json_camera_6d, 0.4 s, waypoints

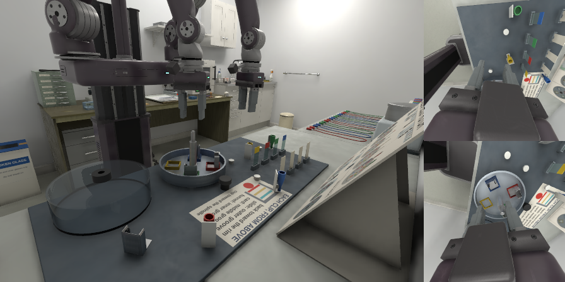R -58 -80 615, -1 94 34, 96 10 -24, 47. L 127 -122 744, -4 94 33, 51 31 -81, 43. Base. Camera 1129, 3 -94 -34
{"right": {"position": [-0.058, -0.080, 0.615], "rotation": [0.263, -0.325, 0.909, 0.965, 0.103, -0.242], "gripper": 0.047}, "left": {"position": [0.127, -0.122, 0.744], "rotation": [0.861, -0.142, 0.489, 0.508, 0.305, -0.806], "gripper": 0.043}, "base": [0.000, 0.000, 0.000]}

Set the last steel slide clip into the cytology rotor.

{"right": {"position": [-0.076, -0.051, 0.536], "rotation": [0.864, -0.147, 0.482, 0.503, 0.306, -0.809], "gripper": 0.047}, "left": {"position": [0.127, -0.122, 0.744], "rotation": [0.861, -0.143, 0.488, 0.508, 0.306, -0.805], "gripper": 0.043}, "base": [0.000, 0.000, 0.000]}
